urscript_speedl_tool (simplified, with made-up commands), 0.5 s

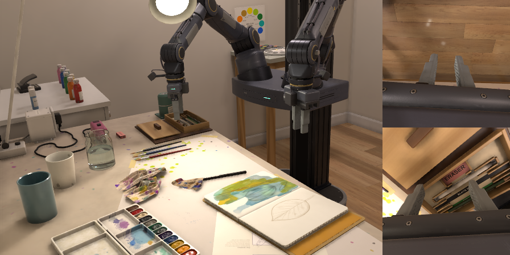R -80 421 1384, 1 100 -1, 13 1 99, 72. L 295 405 1097, 0 100 1, 35 1 -94, 28. Base. Camera 482, -3 33 94, 100 8 0

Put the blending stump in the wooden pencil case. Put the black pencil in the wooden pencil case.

right: speedl(in_tool([0.016, -0.035, -0.001, -0.01, 0.01, -1.15]), a=5)
right: rq_move(87)
left: speedl(in_tool([0.008, 0.106, 0.008, -0.01, 0.01, -0.05]), a=5)
left: rq_move(191)
set_base([0.000, 0.000, 0.000])
